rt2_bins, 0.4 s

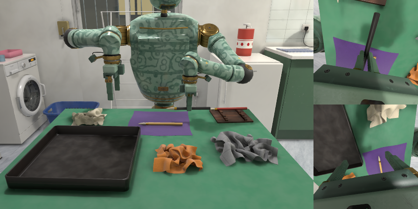R 539 -183 178, -1 -1 -100, -100 0 1, 110. L 419 131 70, -1 1 -100, 100 5 0, 12. Base. Camera 1461 57 479, -93 -7 -36, -7 100 -1

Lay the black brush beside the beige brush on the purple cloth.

0 128 127 128 128 128 128 0 144 71 127 128 129 125 254 128 128 128
